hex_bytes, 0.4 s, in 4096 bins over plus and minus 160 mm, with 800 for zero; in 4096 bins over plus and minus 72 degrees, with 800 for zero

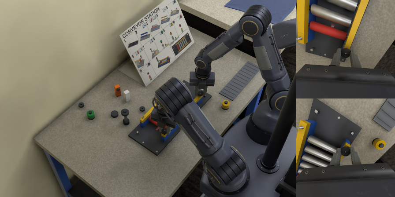R 201 1362 1149, 0 100 0, 100 0 -8, 26. L 29 1363 941, 0 100 0, 90 0 -44, 24. Base. Camera 1447, -3 77 64, 100 3 0

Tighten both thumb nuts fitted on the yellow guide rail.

8008008008007FED3FDAA7FE8018048047F1D45DAF800800800
